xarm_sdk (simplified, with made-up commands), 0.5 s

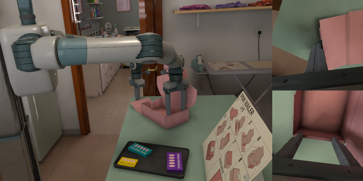R 697 -114 88, 0 0 -100, 96 28 0, 86. L 591 263 12, 0 0 -100, 27 -96 0, 0. Base. Camera 228 -1166 610, 23 92 -33, 96 -26 -6
right.set_servo_cartesian([697.1, -113.8, 87.6, -180.0, -0.1, 106.4])
right.set_gripper_position(568)
left.set_servo_cartesian([590.9, 263.5, 12.1, -179.9, 0.3, 15.9])
left.set_gripper_position(0)
base.move(0.0, 0.0, 0.0)

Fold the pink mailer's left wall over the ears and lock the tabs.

right.set_servo_cartesian([698.7, -114.4, 74.6, -180.0, -0.2, 106.3])
left.set_servo_cartesian([602.7, 229.8, 68.4, -179.9, 0.2, 15.9])
